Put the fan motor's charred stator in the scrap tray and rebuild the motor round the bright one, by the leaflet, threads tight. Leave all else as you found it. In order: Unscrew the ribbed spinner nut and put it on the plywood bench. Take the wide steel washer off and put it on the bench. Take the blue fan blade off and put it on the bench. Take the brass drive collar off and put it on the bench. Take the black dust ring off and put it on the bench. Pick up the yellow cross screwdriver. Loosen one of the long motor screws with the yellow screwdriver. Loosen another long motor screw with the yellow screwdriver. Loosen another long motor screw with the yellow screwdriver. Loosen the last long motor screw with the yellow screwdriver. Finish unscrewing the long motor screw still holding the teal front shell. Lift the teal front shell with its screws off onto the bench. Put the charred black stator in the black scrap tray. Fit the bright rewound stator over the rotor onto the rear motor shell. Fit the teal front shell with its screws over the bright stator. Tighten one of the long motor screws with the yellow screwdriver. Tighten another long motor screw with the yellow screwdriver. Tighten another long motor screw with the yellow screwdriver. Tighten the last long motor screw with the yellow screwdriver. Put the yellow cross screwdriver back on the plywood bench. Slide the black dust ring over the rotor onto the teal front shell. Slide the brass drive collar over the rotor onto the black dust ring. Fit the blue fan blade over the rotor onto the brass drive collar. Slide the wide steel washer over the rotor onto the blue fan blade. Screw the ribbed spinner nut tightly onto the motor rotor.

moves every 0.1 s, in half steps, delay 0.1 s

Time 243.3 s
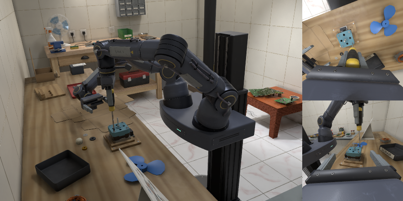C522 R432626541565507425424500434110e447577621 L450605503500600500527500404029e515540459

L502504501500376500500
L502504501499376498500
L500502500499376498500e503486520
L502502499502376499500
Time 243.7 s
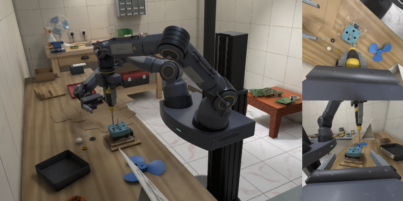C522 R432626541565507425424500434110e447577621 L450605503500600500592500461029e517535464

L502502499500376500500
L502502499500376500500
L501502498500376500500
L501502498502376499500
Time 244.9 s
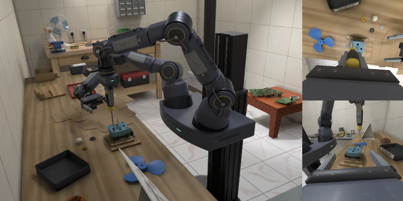C522 R432626541565507425424500434110e447577621 L450605503500600500433500575029e522526480

L504502499500378500500
L504502499502378499500
L504502501500376500500
L504502501500378500500
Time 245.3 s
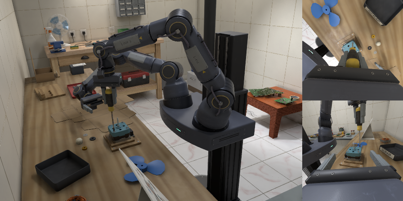C522 R432626541565507425424500434110e447578621 L450604502500600500400500506029e523524485

L504502501500378500500
L504502501500378500500
L504502501500386500500e500496525
L504502501500424500500
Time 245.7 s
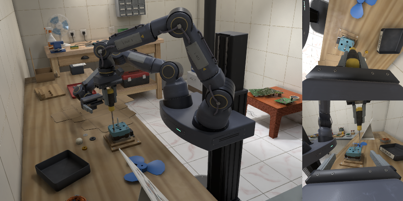C522 R432626541565507425424500434110e447578621 L450604503500600500432500426029e524523492

hold
hold
hold
L504492499
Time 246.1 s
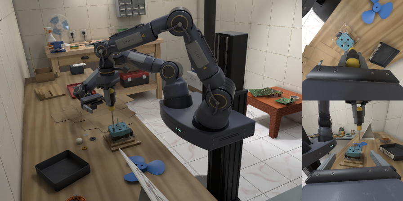C522 R432626541565507425424500434110e447577621 L450604503500600500460500409029e525522493

L504482499500506500500
L502482499500548500500
L501492498500594500500
L501498496500614500500
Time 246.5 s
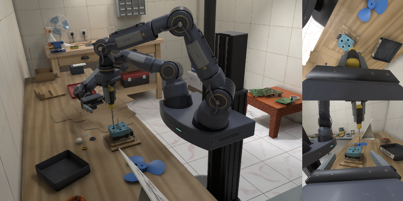C522 R432626541565507425424500435110e447577621 L450602503500600500430500429029e525522491

L501498498502618501500
L502498499502620501500
L502498499500622500500
L500498500500620500500
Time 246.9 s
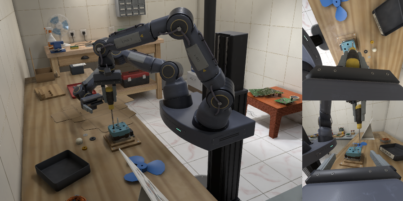C522 R432626541565507425424500435110e447577621 L450602503500600500400500509029e524524484

L500500500500620500500
L502500499500618500500
L502498499500622500500
L502498499501622502500
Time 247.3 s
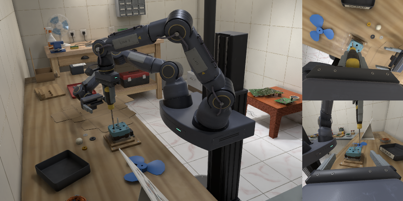C522 R432626541565507425424500435110e447577621 L450602503500600500445500583029e522526479

L502500501501622502500
L502500501500620500500e488518470
L502498501500620500500
L502498499500620500500
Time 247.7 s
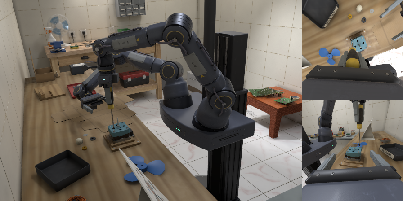C522 R432626541565507425424500435110e447577621 L449602503500600500531500595029e521529473

L504500501500620500500
L504500501500620500500
L504498499500620500500
L504498499501622502500
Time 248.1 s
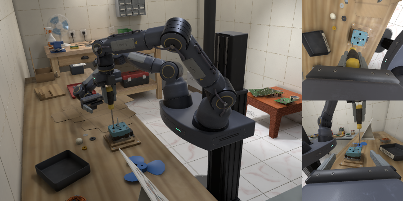C522 R432626541565507425424500435110e447577621 L450602503500600500593500536029e519532468

L506500498501622502500
L506500498500622500500e487524472
L504498499500620500500
L504500499500620500500
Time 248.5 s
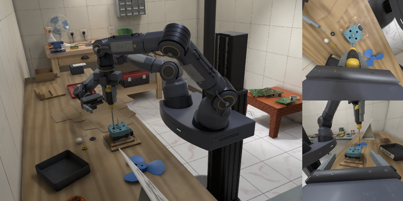C522 R432626541565507425424500435110e447577621 L450603503500600500586500449029e517536463

L504498499501622502500
L504500499501622502500
L503500497500622500500
L503500497500620500500
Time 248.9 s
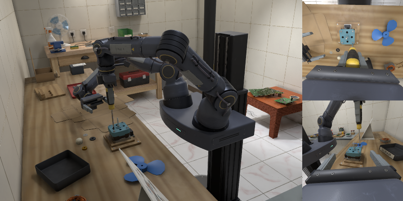C522 R432626541565507425424500435110e447577621 L450603503500600500525500403029e515539459

L503500497500614500500e484530479
L504506499500568500500
L504514499500516500500
L504510501500456500500
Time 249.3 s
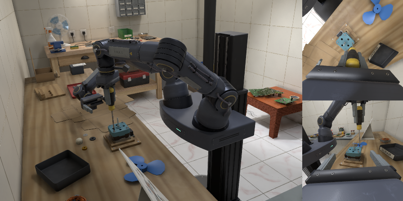C522 R432626541565507425424500435110e447577621 L450604503500600500463500407029e513544455

L502502501500406500500
L502502501500382500500
L502502499500378500500
L502502499500376500500
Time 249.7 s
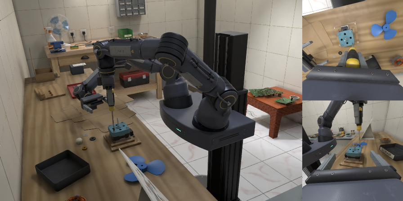C522 R432626541565507425424500434110e447577621 L450604503500600500538500407029e515539459

L502502499500378500500e505484519
L502502499500376500500
L502502499500374500500
L502502499499376498500
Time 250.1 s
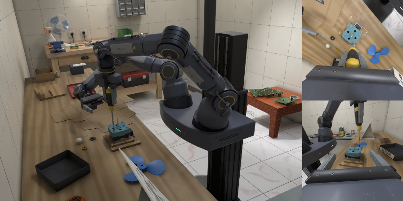C522 R432626541565507425424500434110e447577621 L450604503500600500596501471029e517535464

L502502499499376498500
L501502498499376498500
L501502498500378500500
L501502498500376500500
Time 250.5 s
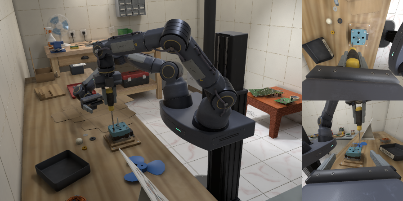C522 R432626541565507425424500434110e447577621 L449604503500600500582500557029e519531469

L503502497500376500500
L503502497500376500500e503490520
L503502497500374500500
L503502497502378499500
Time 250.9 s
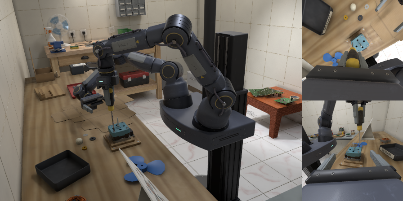C522 R432626541565507425424500434110e447577621 L449604503500600500505500600029e521528474

L504502499502380499500
L504502499500376500500
L504502499500374500500
L504502499502374499500
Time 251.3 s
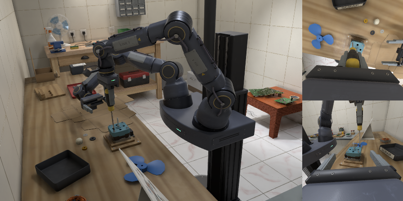C522 R432626541565507425424500434110e447577621 L450604503500600500426500568029e522525480

L504502499502376499500
L504502501500378500500
L504502501500376500500
L504502501500378500500
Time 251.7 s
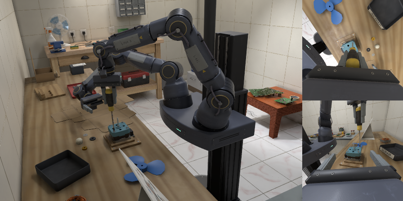C522 R432626541565507425424500434110e447577621 L450604503500600500400500495029e523524485

L504502501500376500500
L504502501500376500500
L504502501501386502500e502498524
L504502499501426502500
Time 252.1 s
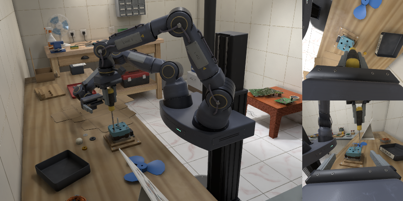C522 R432626541565507425424500434110e447577621 L450604503500600500449500414029e525522493

L504502499500472500500
hold
L502502499500498500500
hold
L502492499
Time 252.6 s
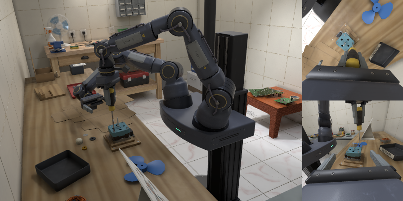C522 R432626541565507425424500434110e447577621 L450604503500600500460500408029e525522494

L504482499500506500500
L504482499500548500500
L501492498500592500500
L499498496501612502500
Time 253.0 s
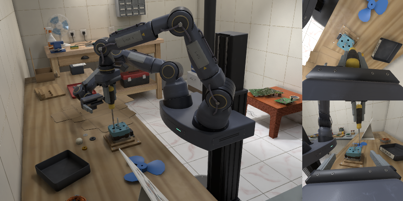C522 R432626541565507425424500434110e447577621 L450602503500600500431500428029e525522491

L501498498502616501500
L502498499500618500500
L502498499500616500500
L500500500500618500500
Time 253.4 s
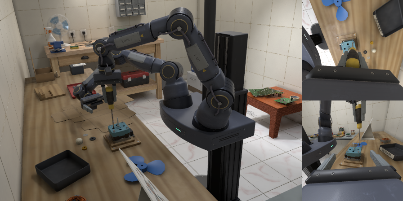C522 R432626541565507425424500435110e447577621 L450602503500600500400500505029e524524485

L501498498500618500500
L502498499500614500500
L502498499502614499500
L502500499500616500500
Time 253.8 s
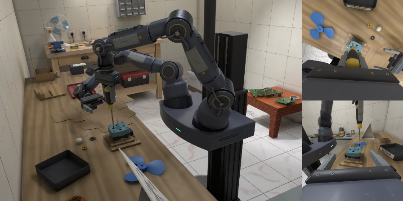C522 R432626541565507425424500435110e447577621 L450602503500600500439500579029e523525480

L502500499501618502500
L503500503500618500500
L502500501500618500500e486516471
L502500501500616500500
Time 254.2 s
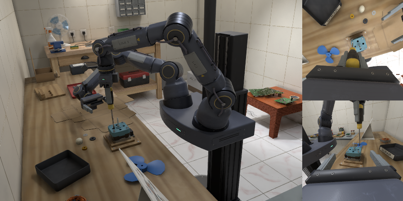C522 R432626541565507425424500434110e447577621 L449602503500600500523500597029e521528474

L504500499500616500500
L504498501500616500500
L504498501500616500500
L504498501501616502500
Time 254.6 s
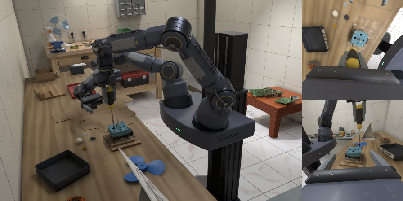C522 R432626541565507425424500435110e447577621 L450602503500600500589500546029e519531469

L504500499501618502500
L506500498500618500500
L506500498500610500500e487524474
L504506499500570500500
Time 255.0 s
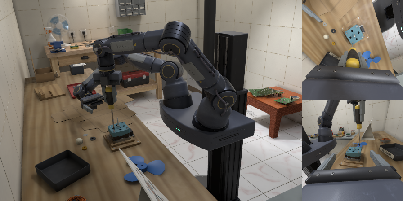C522 R432626541565507425424500435110e447577621 L450603503500600500593500463029e517535464

L504514499500518500500
L502510501500458500500
L502504499500412500500
L502504499502390499500
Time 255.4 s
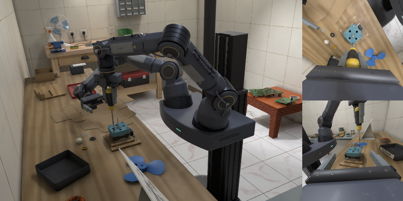C522 R432626541565507425424500434110e447577621 L450604504500600500599500483029e518534465

L501504498502386499500
L502504499499388498500
L502504499499386498500
L501504498500390500500
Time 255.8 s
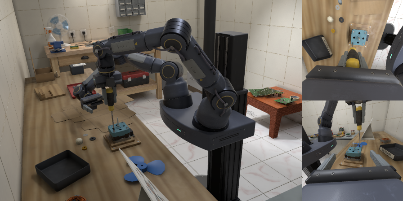C522 R432626541565507425424500434110e447577621 L450604503500600500580500560029e519531470

L501504498502386499500
L503504497500386500500
L503504497500386500500
L503504497500388500500e503492518
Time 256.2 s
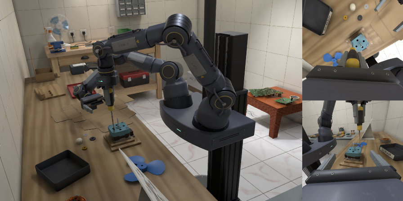C522 R432626541565507425424500434110e447577621 L449604503500600500509500600029e521528475

L503504497500388500500
L503504497500386500500
L504504499502396499500
L504504499502432499500
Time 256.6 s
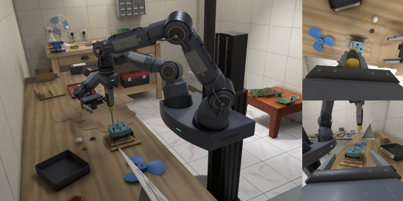C522 R432626541565507425424500434110e447577621 L450604503500600500434500576029e522526480

L504504499500476500500
hold
hold
R508496490510502508496 L504488499
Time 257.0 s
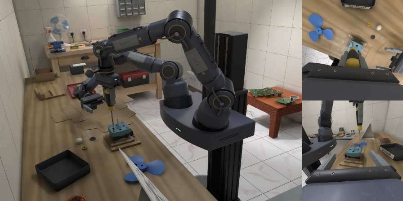C522 R432626541565507425424500434110e447577621 L450604503500600500427500569029e522525480

R517492477521506517500 L504468499
R529486461539508531500e532398490 L504438499
R538484449557512543500e553360472 L508422498
R545484441569514552500e572340444 L527430485
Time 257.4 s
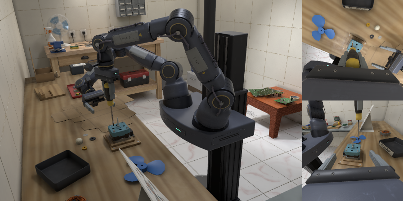C522 R437624534556540428421501439106e454557618 L450593503500600500427500568029e525523481

R545488443574514553500e581352421 L550452469
R542492448570514548500e573386415 L568474458
R537498453562512540500e557422417 L575490454
R536502454561512538500e546444406 L579496453
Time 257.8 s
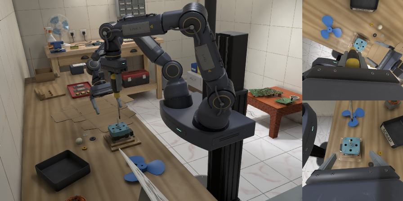C522 R446623522527586457415501448106e470531601 L463587495499600500427499568029e539519476

R536502456560512534500 L582496450
R535498460556512531500 L584496449
R529496468544510526500 L587496446
R520496480529506517500 L583496452
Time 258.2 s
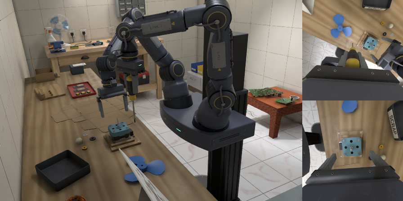C522 R452623514504600494411501455106e477525580 L481586483499600500427499568029e557516471

R509500494515504509500 L559496466
R504500499 L536496480
L517498494
hold
